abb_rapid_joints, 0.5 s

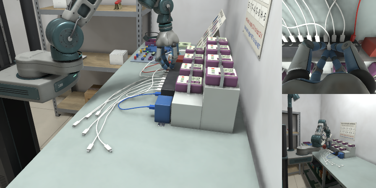R joints 5 -53 32 91 10 49 -7, 563 296 898, 16 1 -99, 67 73 11, 18, tips 0 -27 158, 21 0 159, 0 10 159, -9 0 159. Torso joints 570. Base. Camera 743 -795 1276, -26 86 -44, 96 28 -1
MoveAbsJ [5.0,-52.8,32.2,91.4,9.8,49.5,-7.2], vmax, fine, tool0;
g_MoveTo 17.6;
Set_thumb [0.0,-26.8,158.1];
Set_index [20.9,0.0,158.6];
Set_middle [0.0,9.8,159.3];
Set_ring [-8.8,0.0,159.3];
Set_torso [570.3];
Set_base [0.0,0.0,0.0];

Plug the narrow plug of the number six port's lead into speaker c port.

MoveAbsJ [6.5,-65.4,27.4,106.5,24.1,29.1,-3.1], vmax, fine, tool0;
g_MoveTo 2.6;
Set_thumb [0.0,-27.2,158.1];
Set_index [24.3,0.0,158.7];
Set_middle [0.0,-6.7,150.3];
Set_ring [7.5,0.0,150.3];
